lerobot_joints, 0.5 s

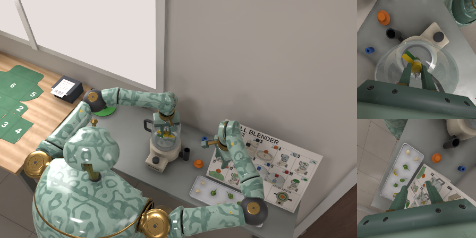R joints 136 64 -109 107 -114 120 -134, 463 -342 199, 0 0 -100, 71 70 0, 48. L joints 118 -2 -100 68 143 -105 134, 522 -58 151, -1 -1 -100, -55 84 0, 24. Torso joints 252. Base. Camera -243 -409 1318, 58 22 -78, 42 -91 5
{"right_j1.pos": 135.5, "right_j2.pos": 63.8, "right_j3.pos": -109.0, "right_j4.pos": 106.8, "right_j5.pos": -113.8, "right_j6.pos": 120.2, "right_j7.pos": -134.0, "right_grip.pos": 43, "left_j1.pos": 118.4, "left_j2.pos": -2.4, "left_j3.pos": -100.1, "left_j4.pos": 67.6, "left_j5.pos": 143.3, "left_j6.pos": -104.9, "left_j7.pos": 134.3, "left_grip.pos": 22, "t1.pos": 251.9, "forward.pos": 0.0, "left.pos": 0.0, "turn_left.pos": 0.0}

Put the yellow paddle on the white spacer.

{"right_j1.pos": 135.6, "right_j2.pos": 63.8, "right_j3.pos": -109.0, "right_j4.pos": 106.8, "right_j5.pos": -113.8, "right_j6.pos": 120.3, "right_j7.pos": -134.0, "right_grip.pos": 43, "left_j1.pos": 118.5, "left_j2.pos": -2.2, "left_j3.pos": -100.1, "left_j4.pos": 68.0, "left_j5.pos": 143.0, "left_j6.pos": -104.6, "left_j7.pos": 134.5, "left_grip.pos": 35, "t1.pos": 251.8, "forward.pos": 0.1, "left.pos": 0.0, "turn_left.pos": 0.0}
